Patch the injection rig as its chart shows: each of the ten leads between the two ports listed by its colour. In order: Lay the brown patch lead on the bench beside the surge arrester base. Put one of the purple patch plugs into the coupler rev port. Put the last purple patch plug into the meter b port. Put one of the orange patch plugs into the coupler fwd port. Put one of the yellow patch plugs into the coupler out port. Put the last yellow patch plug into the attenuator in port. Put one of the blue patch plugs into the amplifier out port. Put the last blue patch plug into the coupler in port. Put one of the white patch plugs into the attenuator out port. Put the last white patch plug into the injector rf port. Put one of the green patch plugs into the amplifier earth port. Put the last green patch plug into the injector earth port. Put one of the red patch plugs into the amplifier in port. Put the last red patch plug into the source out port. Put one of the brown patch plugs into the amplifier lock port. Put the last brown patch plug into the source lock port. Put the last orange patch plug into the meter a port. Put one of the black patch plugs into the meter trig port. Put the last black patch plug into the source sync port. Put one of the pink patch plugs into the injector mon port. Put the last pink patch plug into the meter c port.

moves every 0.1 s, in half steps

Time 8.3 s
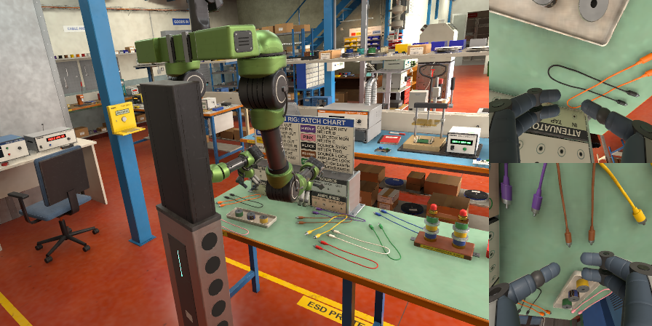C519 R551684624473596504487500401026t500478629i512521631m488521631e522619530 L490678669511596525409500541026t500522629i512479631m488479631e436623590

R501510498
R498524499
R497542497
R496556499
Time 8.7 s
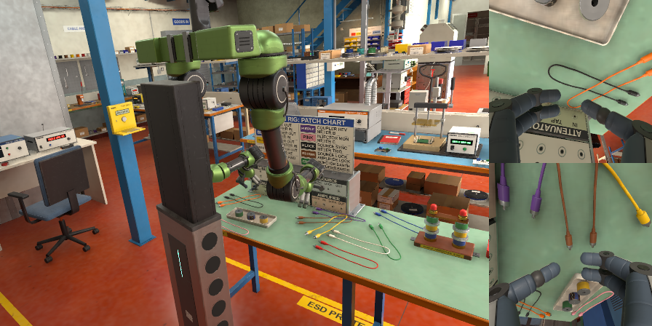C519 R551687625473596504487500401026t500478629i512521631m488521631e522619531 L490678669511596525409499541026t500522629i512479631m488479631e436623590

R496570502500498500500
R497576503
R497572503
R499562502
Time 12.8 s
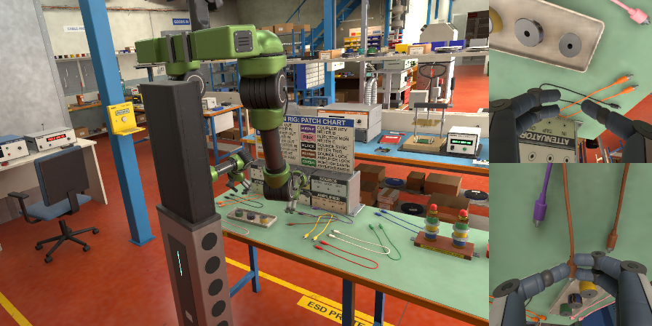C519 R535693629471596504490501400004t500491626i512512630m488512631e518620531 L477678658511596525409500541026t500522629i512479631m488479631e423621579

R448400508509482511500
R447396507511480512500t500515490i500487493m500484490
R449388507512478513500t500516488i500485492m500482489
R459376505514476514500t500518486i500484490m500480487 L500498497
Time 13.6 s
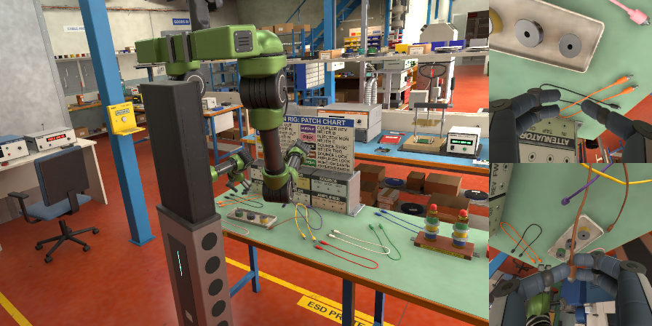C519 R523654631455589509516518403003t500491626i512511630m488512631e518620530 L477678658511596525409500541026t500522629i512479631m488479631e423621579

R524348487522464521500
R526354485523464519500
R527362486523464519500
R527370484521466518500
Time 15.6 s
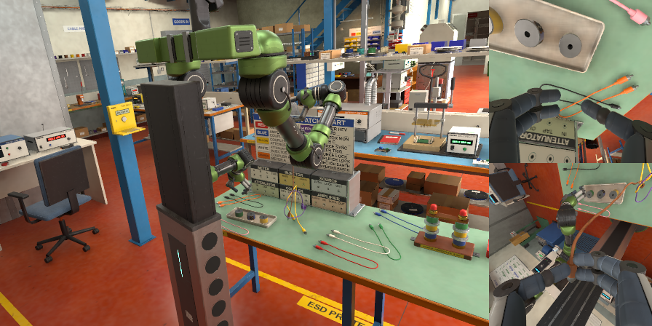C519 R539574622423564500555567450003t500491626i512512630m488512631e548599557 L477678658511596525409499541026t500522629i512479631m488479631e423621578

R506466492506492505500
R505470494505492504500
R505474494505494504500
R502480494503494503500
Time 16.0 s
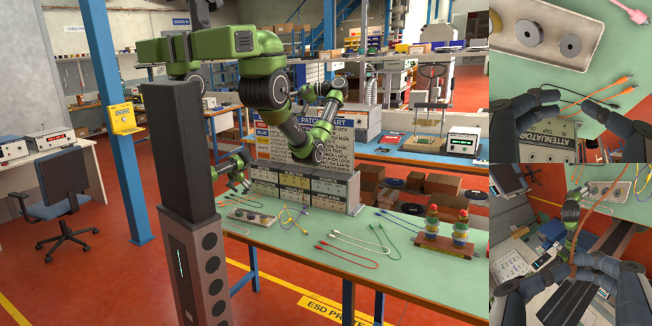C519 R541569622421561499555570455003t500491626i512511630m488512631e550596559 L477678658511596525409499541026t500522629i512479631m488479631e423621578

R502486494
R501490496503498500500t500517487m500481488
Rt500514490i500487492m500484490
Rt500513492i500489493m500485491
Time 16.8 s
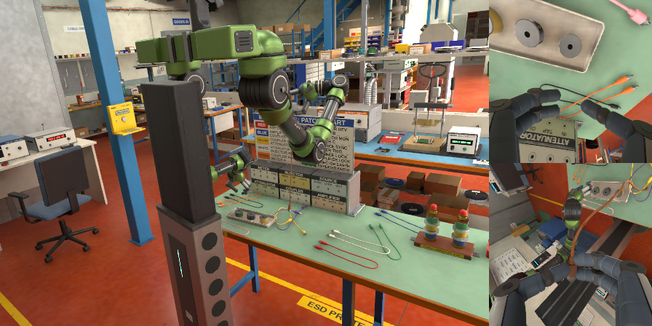C519 R541567621421561499556571456004t500491627i512512630m488512632e551596560 L477678658511596525409499541026t500522629i512479631m488479631e423621578

hold
hold
hold
hold
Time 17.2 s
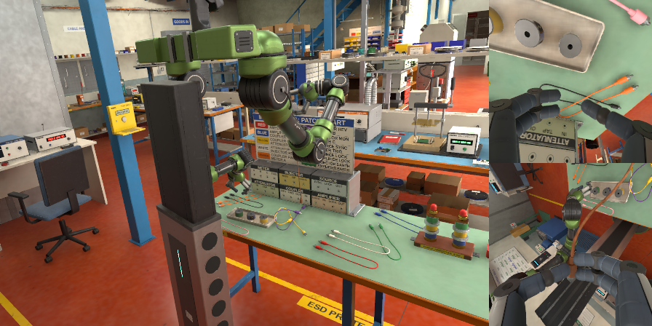C519 R541567621421561499556571456004t500491627i512512630m488512632e551596560 L477678658511596525409499541026t500522629i512479631m488479631e423621578

hold
hold
hold
hold
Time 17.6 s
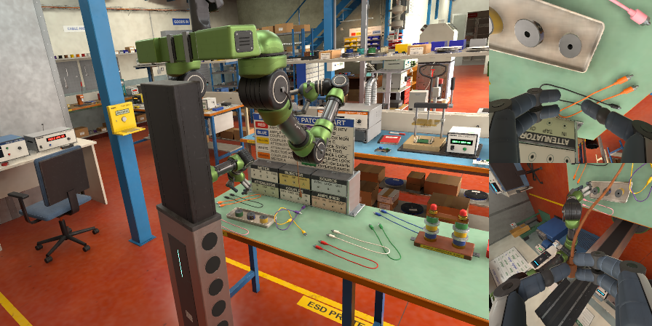C519 R541567621421561499556571456004t500491627i512512630m488512632e551596560 L477678658511596525409499541026t500522629i512479631m488479631e423621578

hold
hold
hold
hold
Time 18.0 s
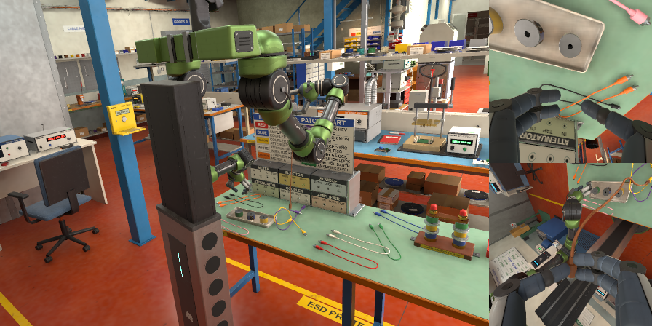C519 R541567621421561499556571456004t500491627i512512630m488512632e551596560 L477678658511596525409499541026t500522629i512479631m488479631e423621578

hold
hold
hold
hold
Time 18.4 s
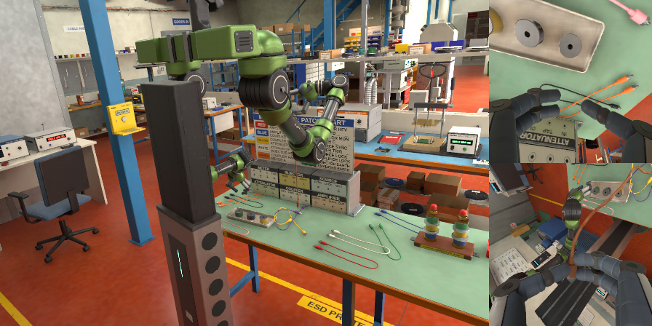C519 R541567621421561499556571456004t500491627i512512630m488512632e551596560 L477678658511596525409499541026t500522629i512479631m488479631e423621578

hold
hold
hold
hold
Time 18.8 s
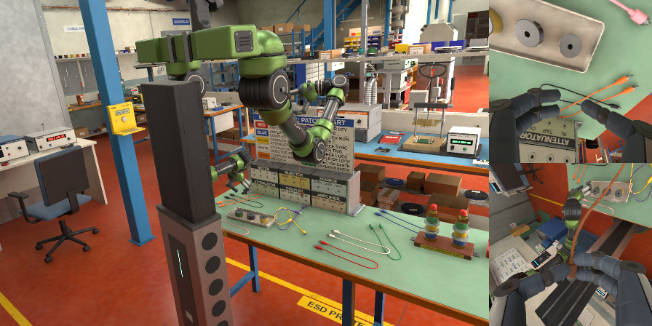C519 R541567621421561499556571456004t500491627i512512630m488512632e551596560 L477678658511596525409499541026t500522629i512479631m488479631e423621578

hold
hold
hold
hold
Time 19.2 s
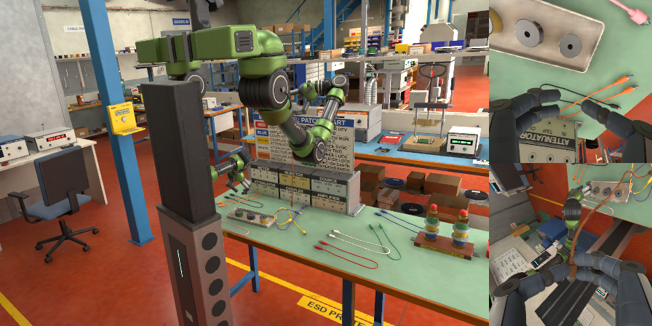C519 R541567621421561499556571456004t500491627i512512630m488512632e551596560 L477678658511596525409499541026t500522629i512479631m488479631e423621578

hold
hold
hold
hold
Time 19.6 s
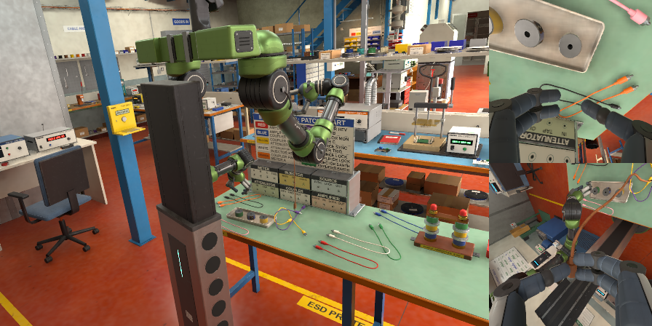C519 R541567621421561499556571456004t500491627i512512630m488512632e551596560 L477678658511596525409499541026t500522629i512479631m488479631e423621578

hold
hold
hold
hold
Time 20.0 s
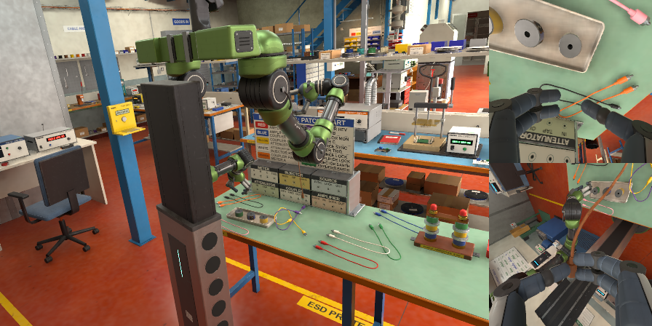C519 R541567621421561499556571456004t500491627i512512630m488512632e551596560 L477678658511596525409499541026t500522629i512479631m488479631e423621578

hold
hold
hold
hold
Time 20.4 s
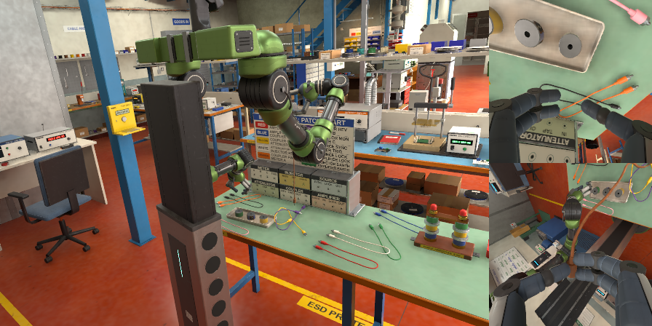C519 R541567621421561499556571456004t500491627i512512630m488512632e551596560 L477678658511596525409499541026t500522629i512479631m488479631e423621578

hold
hold
hold
hold
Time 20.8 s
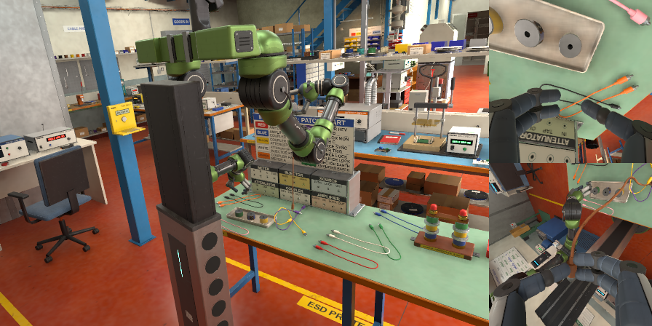C519 R541567621421561499556571456004t500491627i512512630m488512632e551596560 L477678658511596525409499541026t500522629i512479631m488479631e423621578

hold
hold
hold
hold
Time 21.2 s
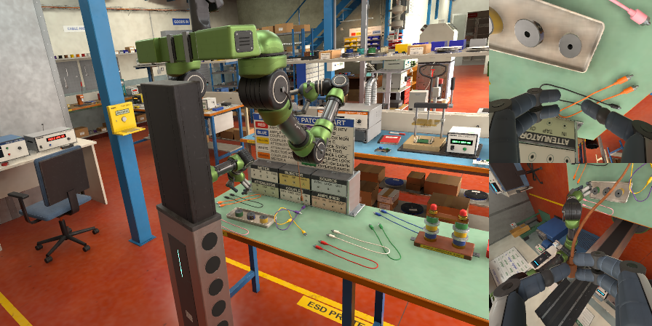C519 R541567621421561499556571456004t500491627i512512630m488512632e551596560 L477678658511596525409499541026t500522629i512479631m488479631e423621578

hold
hold
hold
hold
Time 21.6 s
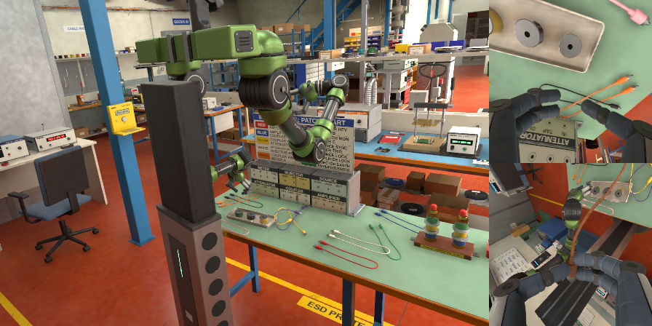C519 R541567621421561499556571456004t500491627i512512630m488512632e551596560 L477678658511596525409499541026t500522629i512479631m488479631e423621578

hold
hold
hold
hold
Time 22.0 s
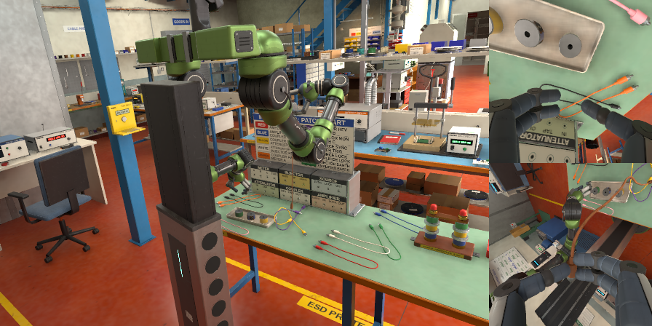C519 R541567621421561499556571456004t500491627i512512630m488512632e551596560 L477678658511596525409499541026t500522629i512479631m488479631e423621578

hold
hold
hold
hold
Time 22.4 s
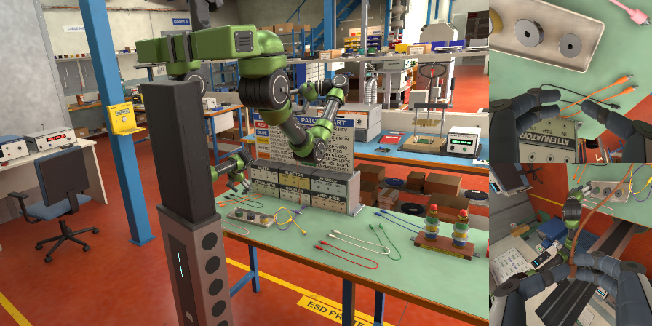C519 R541567621421561499556571456004t500491627i512512630m488512632e551596560 L477678658511596525409499541026t500522629i512479631m488479631e423621578

hold
hold
hold
hold
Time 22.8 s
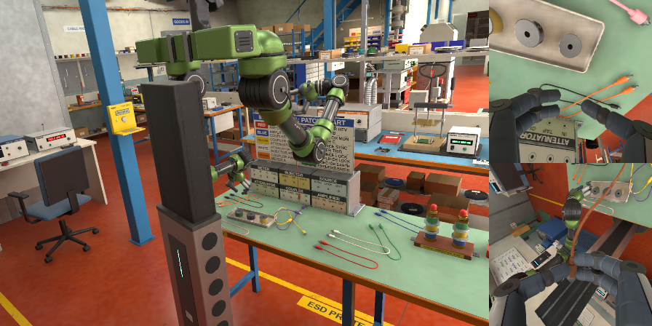C519 R541567621421561499556571456004t500491627i512512630m488512632e551596560 L477678658511596525409499541026t500522629i512479631m488479631e423621578

hold
hold
hold
hold
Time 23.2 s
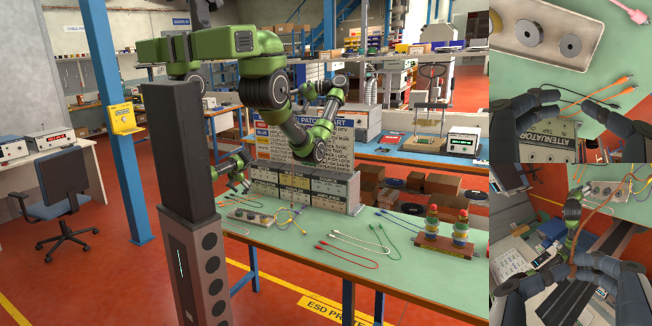C519 R541567621421561499556571456004t500491627i512512630m488512632e551596560 L477678658511596525409499541026t500522629i512479631m488479631e423621578

hold
hold
hold
hold
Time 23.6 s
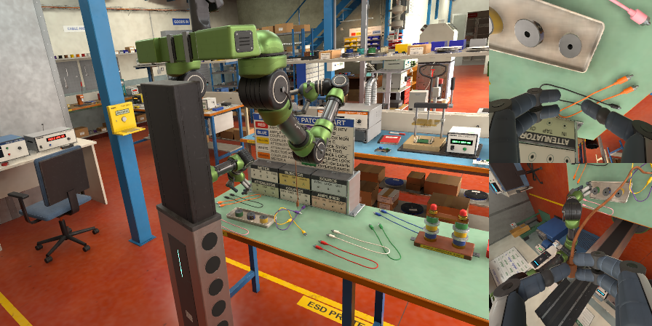C519 R541567621421561499556571456004t500491627i512512630m488512632e551596560 L477678658511596525409499541026t500522629i512479631m488479631e423621578

hold
hold
hold
hold
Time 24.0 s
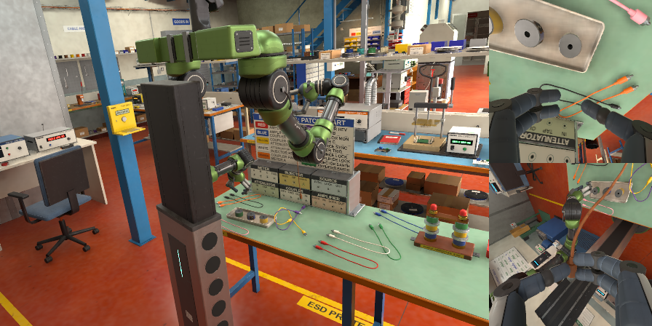C519 R541567621421561499556571456004t500491627i512512630m488512632e551596560 L477678658511596525409499541026t500522629i512479631m488479631e423621578

hold
hold
hold
hold
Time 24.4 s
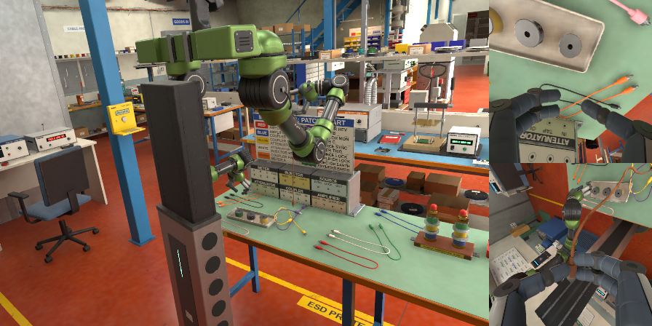C519 R541567621421561499556571456004t500491627i512512630m488512632e551596560 L477678658511596525409499541026t500522629i512479631m488479631e423621578

hold
hold
hold
hold
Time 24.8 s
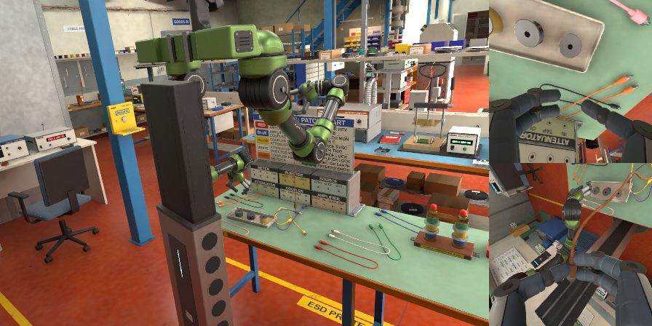C519 R541567621421561499556571456004t500491627i512512630m488512632e551596560 L477678658511596525409499541026t500522629i512479631m488479631e423621578

hold
hold
hold
hold
